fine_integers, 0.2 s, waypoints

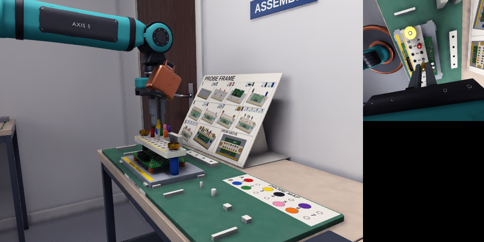R 532 -19 144, 0 0 -100, 100 -7 0, 11. Camera 178 -729 265, 51 84 -16, 85 -52 -3
53221,-1868,14375,22916,21464,7,1149

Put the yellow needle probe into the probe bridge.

53198,-1791,12366,22910,21460,10,49
